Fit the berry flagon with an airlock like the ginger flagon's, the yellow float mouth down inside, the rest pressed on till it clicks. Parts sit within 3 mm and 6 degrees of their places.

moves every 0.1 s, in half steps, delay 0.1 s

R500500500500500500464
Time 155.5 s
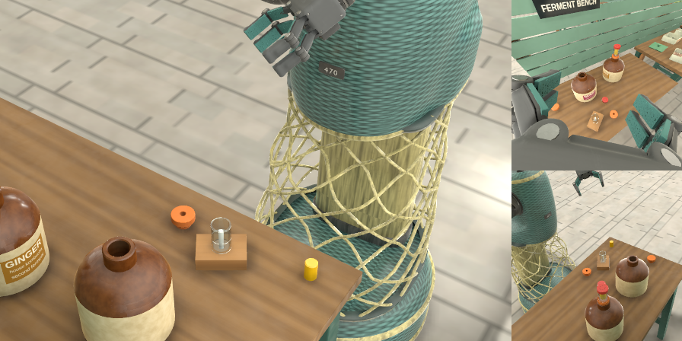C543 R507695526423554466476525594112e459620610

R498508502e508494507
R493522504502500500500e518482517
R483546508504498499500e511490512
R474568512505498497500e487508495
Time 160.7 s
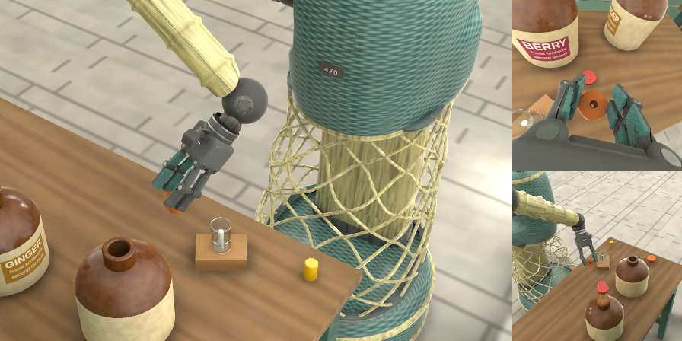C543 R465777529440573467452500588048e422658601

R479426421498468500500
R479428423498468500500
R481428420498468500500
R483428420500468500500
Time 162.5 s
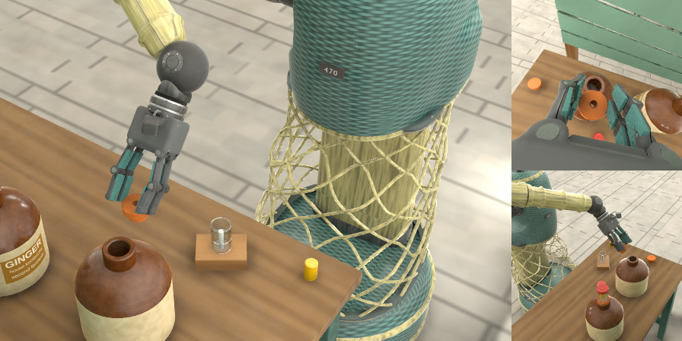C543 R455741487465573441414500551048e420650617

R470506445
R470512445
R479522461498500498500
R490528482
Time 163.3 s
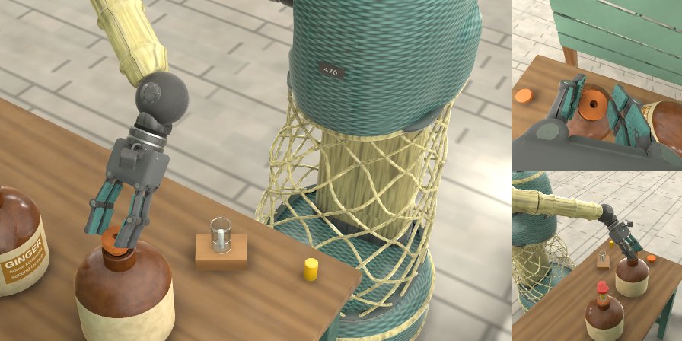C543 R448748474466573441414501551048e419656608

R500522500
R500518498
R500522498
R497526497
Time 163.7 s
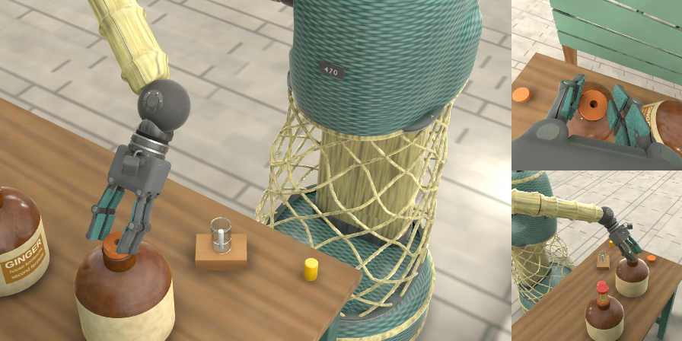C543 R448751474465572441414501551048e419658606

R497530497
R497532497
R497526497
R500518498
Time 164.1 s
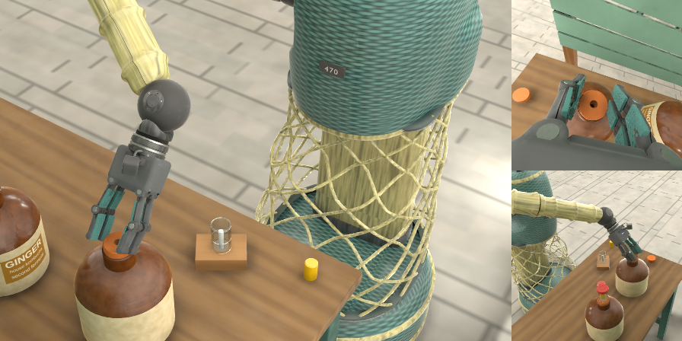C543 R448751474465572440414501551048e419658606

R500512498
R500506500
hold
hold
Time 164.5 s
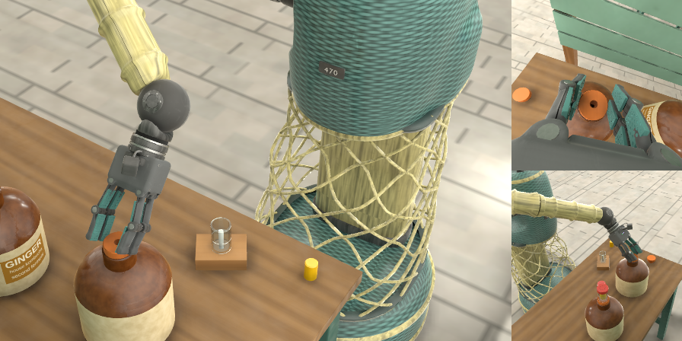C543 R448752474466572440414501551048e419658607

R500506500502502500520
hold
R502502500500500500500
R502498500
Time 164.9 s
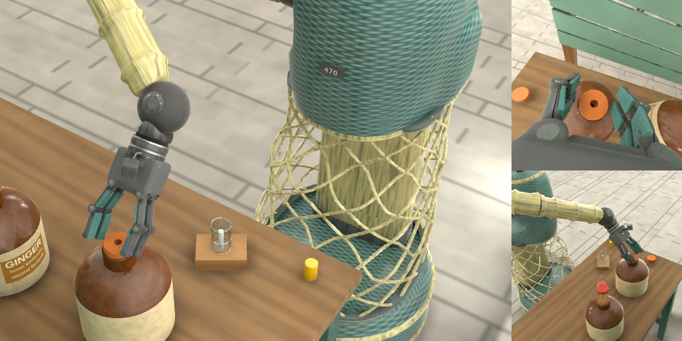C543 R448753474465573441414501551069e419658606

R503490503
R506480509
R515464521500498500500
R527452539500492500500
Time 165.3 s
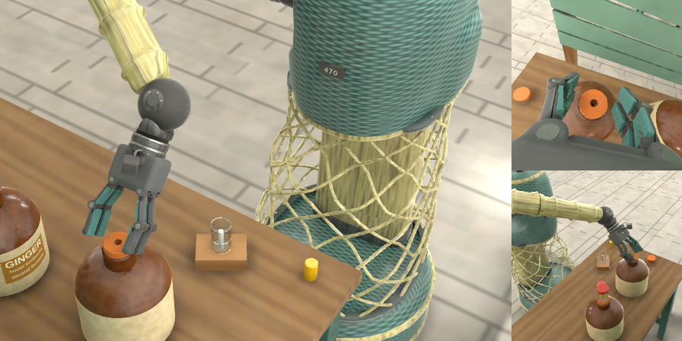C543 R448750475465573441414501551068e419657607

R539458557500486500500
R550478571500480500500
R559502575500474500500
R561522575500470502500
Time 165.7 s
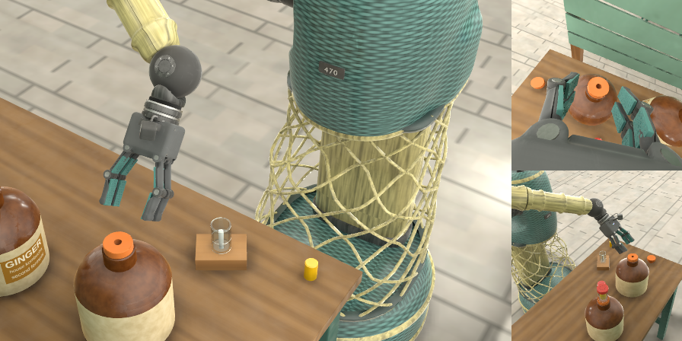C543 R456742487471572437409501542068e417652619

R561536573500468502500
R560548571500466500500
R559556565502466500500
R556562560502468500500
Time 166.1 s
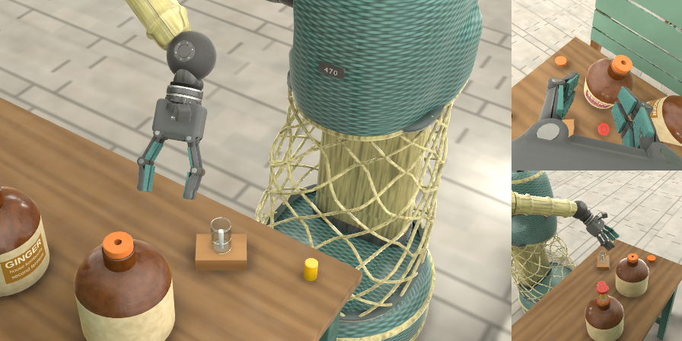C543 R469749503486572432402500520068e411655629

R555568556500468500500
R552572552500470500500
R547576545500472500500
R543578536500476500500
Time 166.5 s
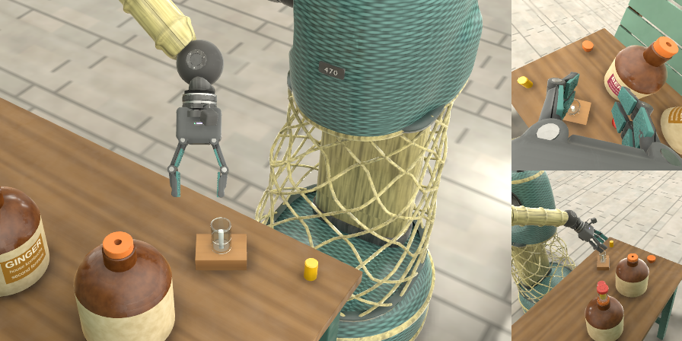C543 R481763515502572430400500497068e405665631

R534568525502484498500
R521548512502492498500
R511528502
R506514499
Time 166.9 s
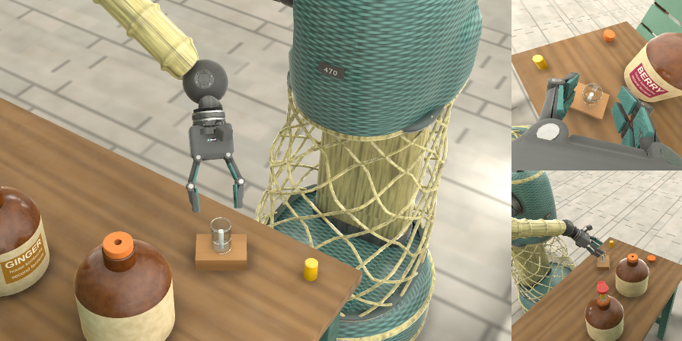C543 R488777521511572431401500484068e401676627

R502506500
hold
hold
hold
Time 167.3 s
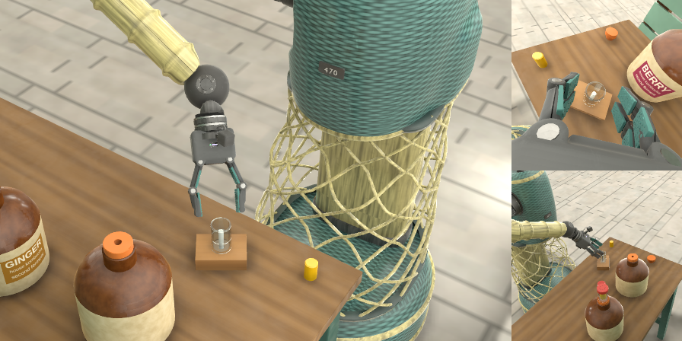C543 R489779521511572432401500484068e400678626

R504520489500500500497
R506540480
R505550476
R503546477
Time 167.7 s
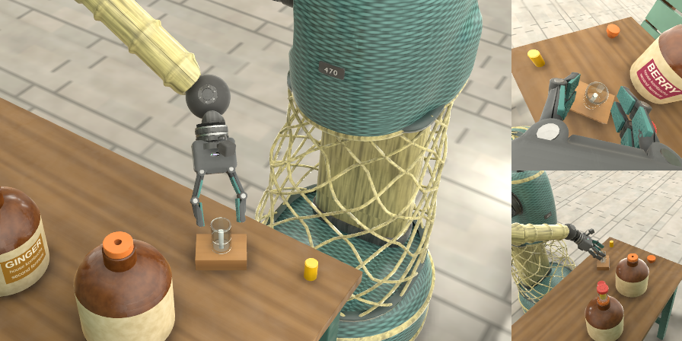C543 R490785518512572432401501484065e400681622

R504534483
R503524487
R501512494
hold
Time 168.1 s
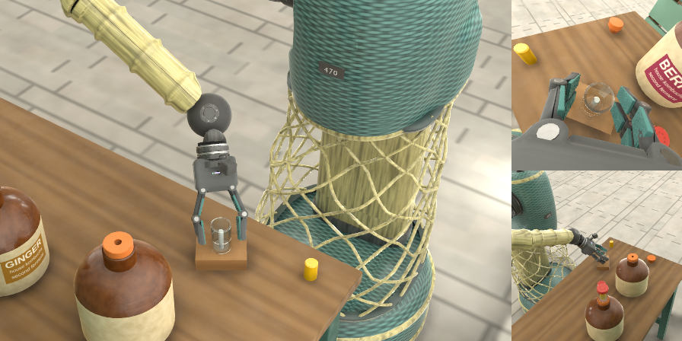C543 R490792515511572432401500484065e400688615

hold
R502498500
hold
hold
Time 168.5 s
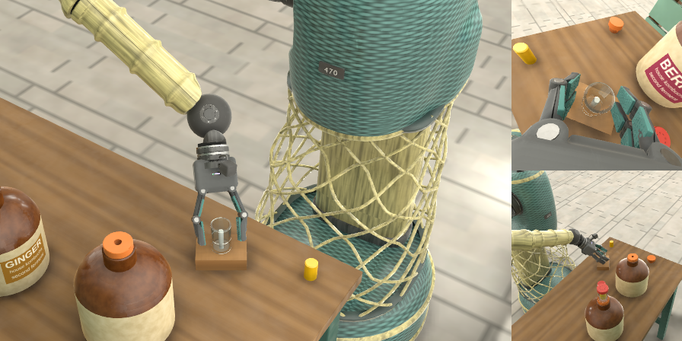C543 R490792515512572432401500484065e400688615

R500500500500500500460
R500500500500500500460
R500500500500500500460
R502500500500500500460
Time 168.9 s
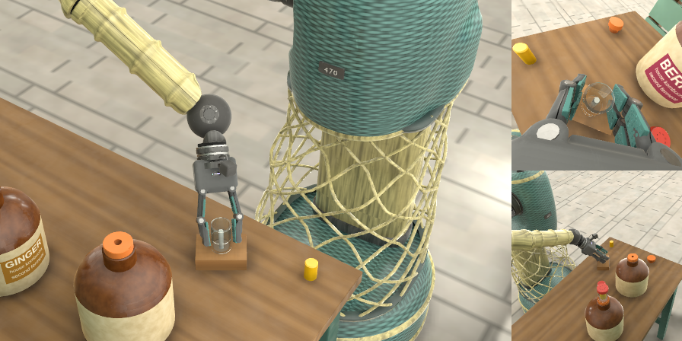C543 R490792515512572432401500484038e400688615

R502500500500500502490
R502500500500500502490
R500492500500500500490
R500478500
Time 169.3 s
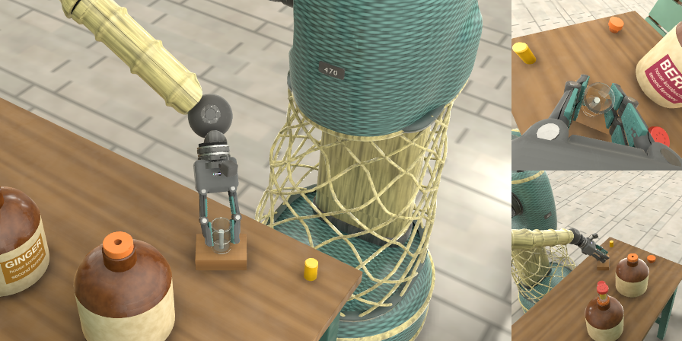C543 R491792515511572432401500484037e400688615

R500460500
R502446500
R494434493500502500500
R480422484500506500500
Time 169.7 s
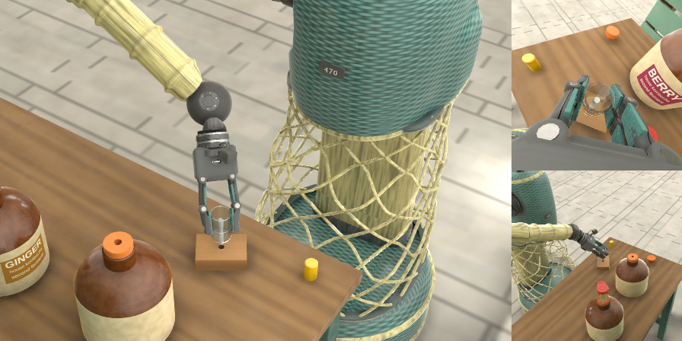C543 R490782514511572431401500484037e401681618

R465418473500512500500
R455422463500518500500
R448426456500524500500
R443430453500528500500
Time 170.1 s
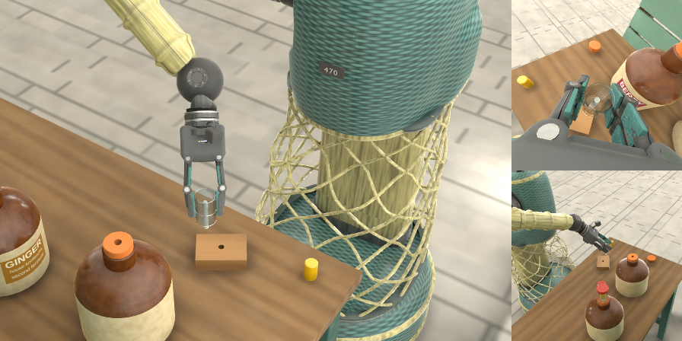C543 R482765508504572431400500495037e406667624

R441432453500530500500e522462506
R439432454500530502500
R439434454500530502500
R441434453498528500500
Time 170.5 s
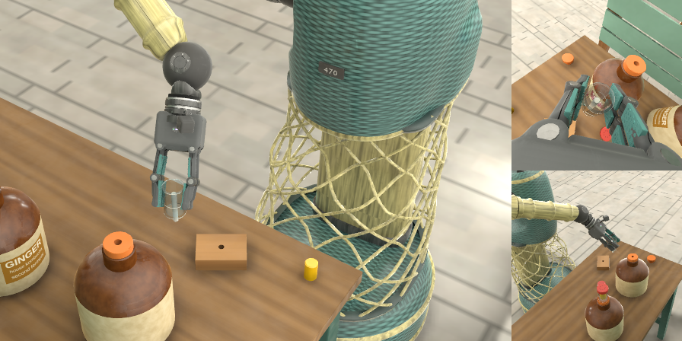C543 R468751497489572432401500516037e411657626

R440436451498526500500
R441440453500522502500
R450454460500516502500
R467472468
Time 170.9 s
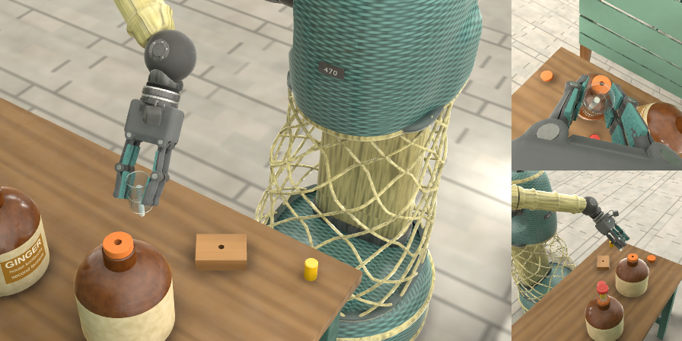C543 R456737487477572435406500534037e416651624

R481488479
R492496491
R497496497
hold
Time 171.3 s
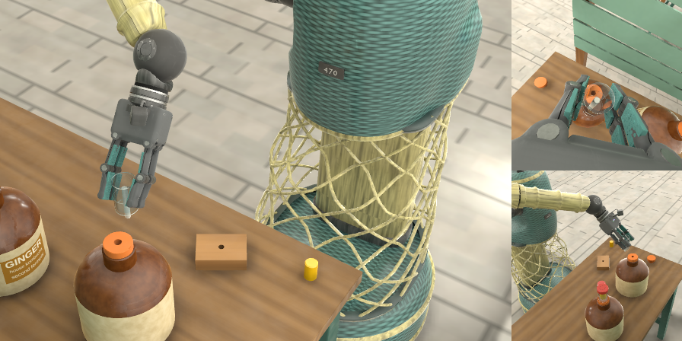C543 R452735484475572435406500535037e417650623

hold
hold
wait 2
R491502479
R485504460498500498500
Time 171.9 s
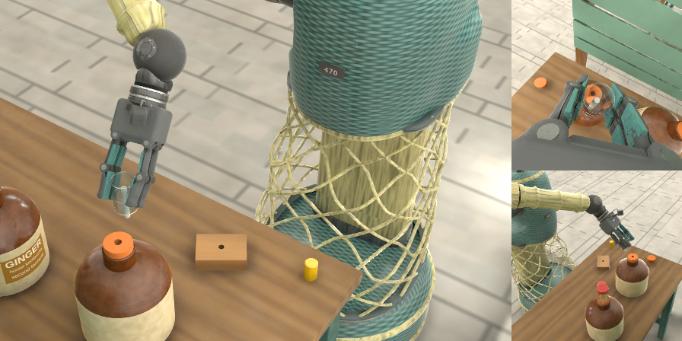C543 R451735483475572435406500535037e417650623

R484516456
R487524468
R492524483498500500500
R499522496498500500500
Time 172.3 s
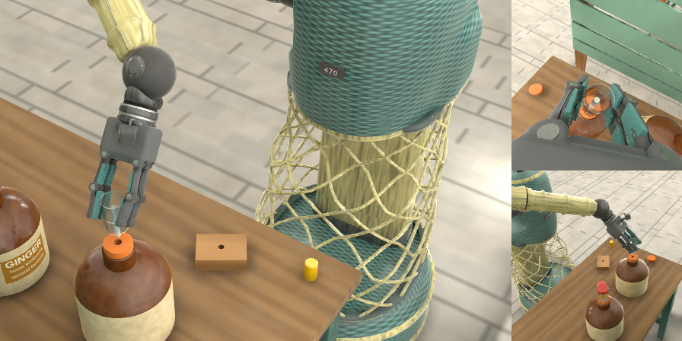C543 R448739475476572435406501535037e417653617

R502522500
R502522502
R502522500
R500522500
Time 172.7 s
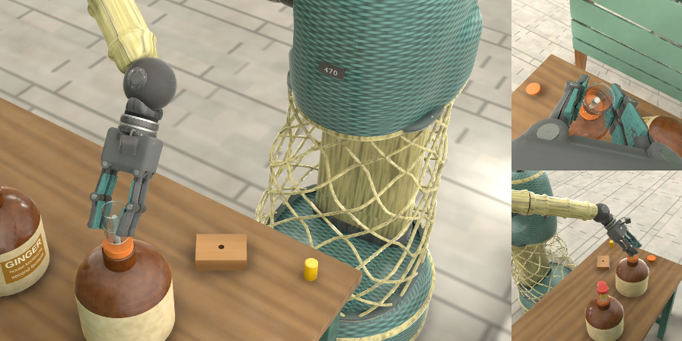C543 R448743475476571434406501535037e417655615

R500522500
R500520500
R500522498
R497526497
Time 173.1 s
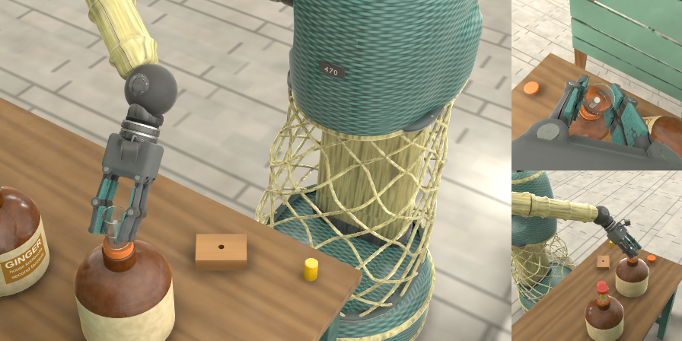C543 R448746475475570433406500535037e416657614

R497530497
R497532497
R497526497
R498518500
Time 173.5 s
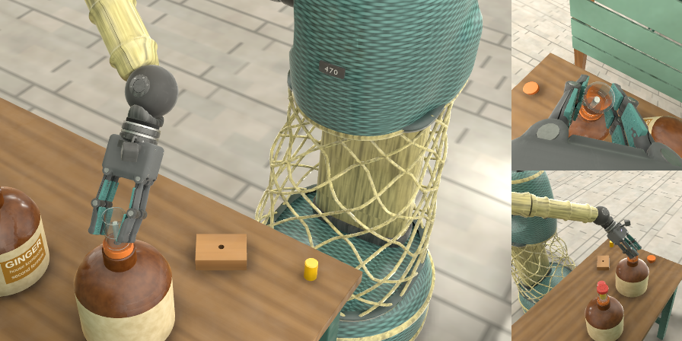C543 R448746475475570433406500535038e416657613

R498514500
R500510500
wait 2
R500510500502500498523
hold
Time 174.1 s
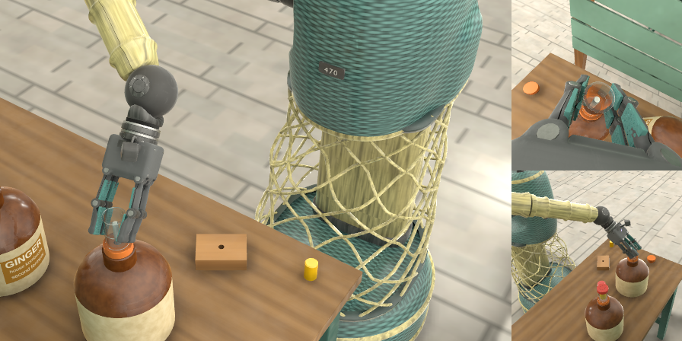C543 R448746475475570433406500535037e416657614

hold
hold
R503488505
R504476511
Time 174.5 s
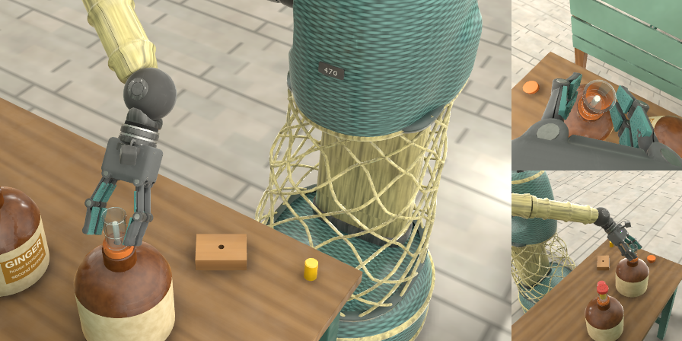C543 R448748475476571434406501535061e416658613

R511456524
R523438538500498500500
R545442548500492502500
R573470552500488502500
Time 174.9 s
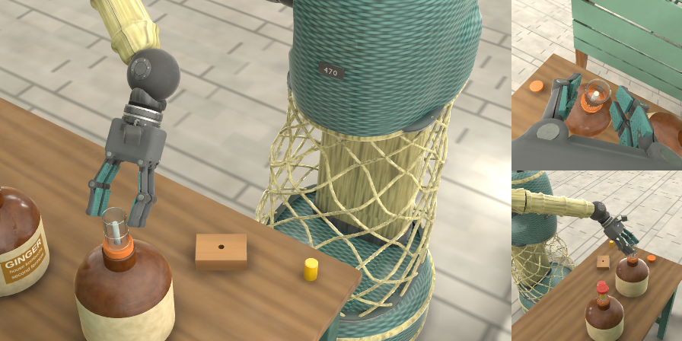C543 R451739480476571433406501535061e416653620

R591502550502484500500
R598520546502480500500
R598532544500480500500
R597540541500478500500
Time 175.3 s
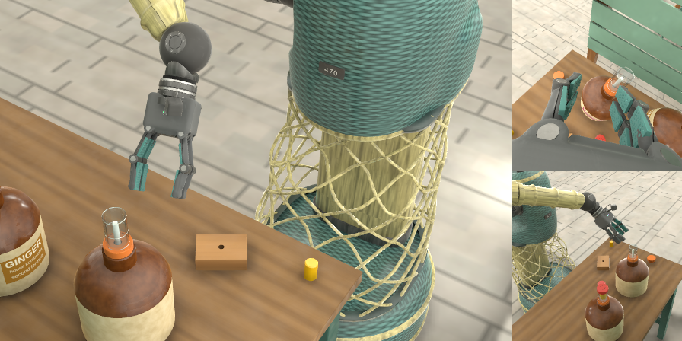C543 R468737491484571431403500524061e418649624

R596546537500478500500
R593550533500478500500e496520464
R593552531500476500500e497526458
R590556530502476500500
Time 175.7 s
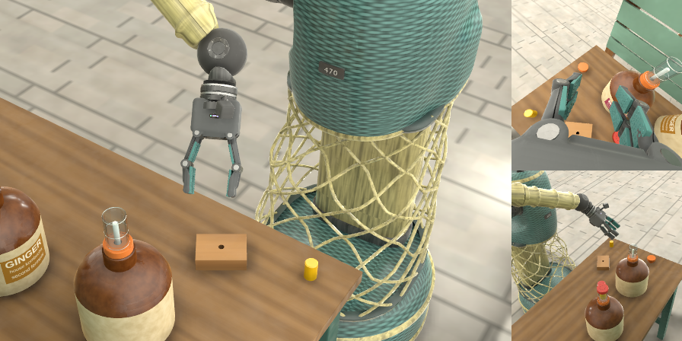C543 R489746499494570429400500508061e418651619

R590560528502478500500
R589562526500478500500
R587566524500480498500
R585568523500480498500
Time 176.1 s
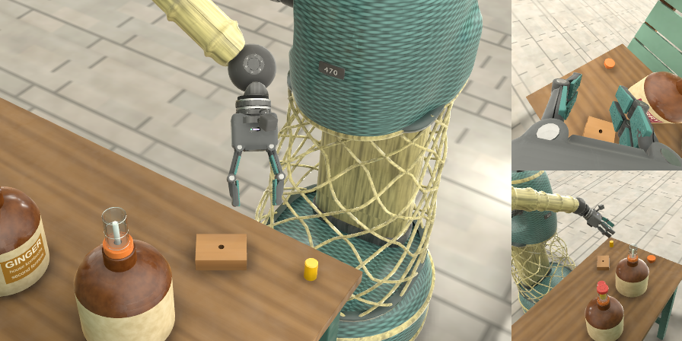C543 R509759505506571430400499491061e419657606

R580572518500482500500
R576574512500484500500
R561564507500488500500
R539548502
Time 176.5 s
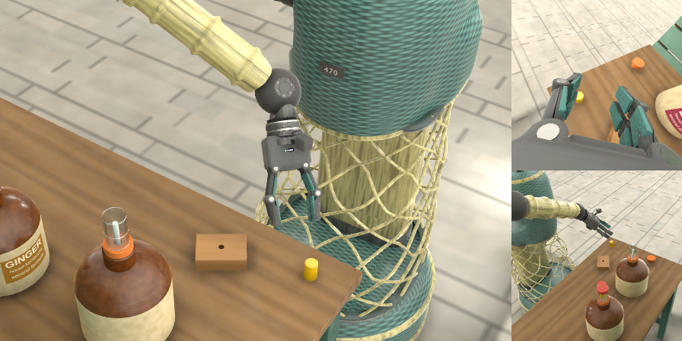C543 R526774509515571431402500478061e423669589

R520528498
R508514498
R502504498
hold
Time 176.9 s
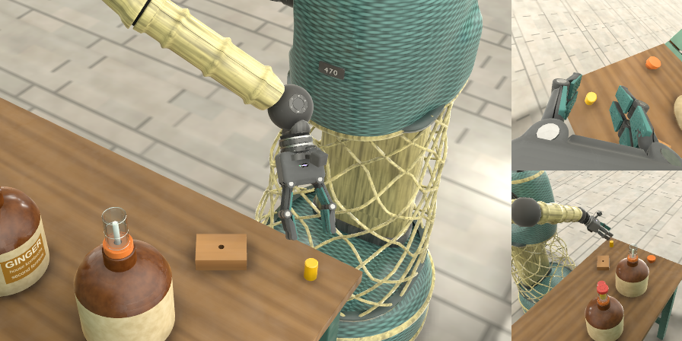C543 R532781510517571431403500476061e425676581

hold
hold
R504518491500500500486
R506538482
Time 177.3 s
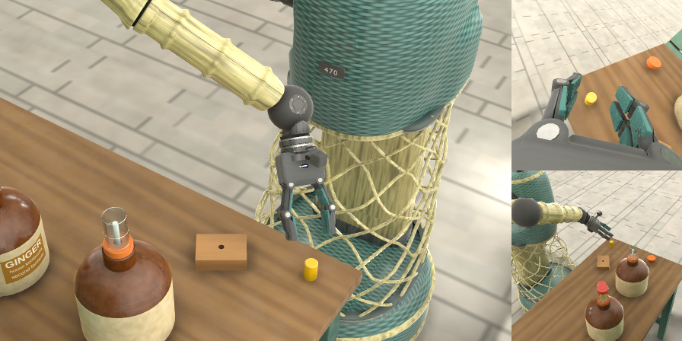C543 R532782509517571431403500476061e425676581

R507548476
R507544476
R507534484
R504522489
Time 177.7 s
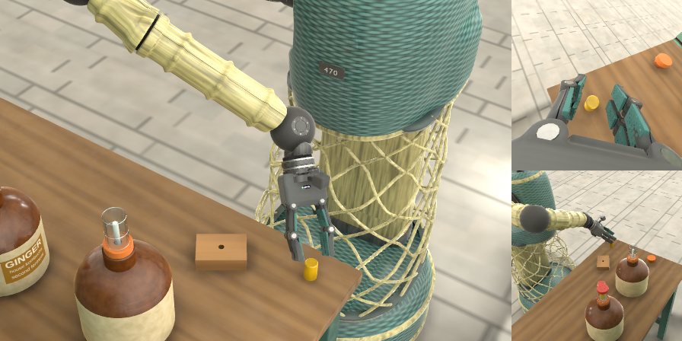C543 R534791504517571432403500476047e426685575

R501512494
hold
hold
hold
R500500502500500500475
